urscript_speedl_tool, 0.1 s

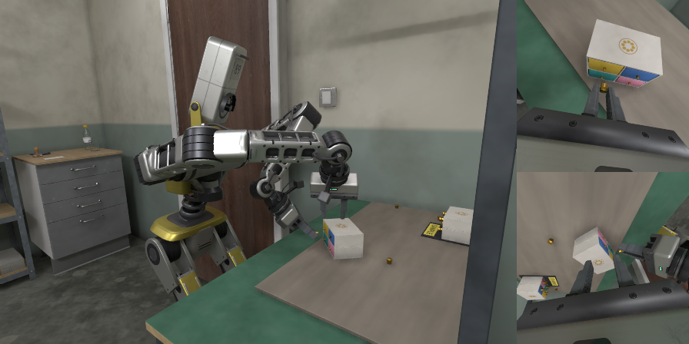R 188 282 757, 10 90 43, -97 -1 25, 36. L 150 382 857, 71 71 4, 5 0 -100, 14. Base. Camera 434, -1 21 98, 100 3 0

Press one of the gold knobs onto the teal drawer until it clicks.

speedl(in_tool([-0.164, -0.098, 0.133, -0.02, -0.45, 0.03]), a=5) # right
rq_move(171) # right
speedl(in_tool([0.000, 0.000, 0.000, 0.00, 0.00, 0.00]), a=5) # left
rq_move(255) # left
set_base([0.000, 0.000, 0.00])
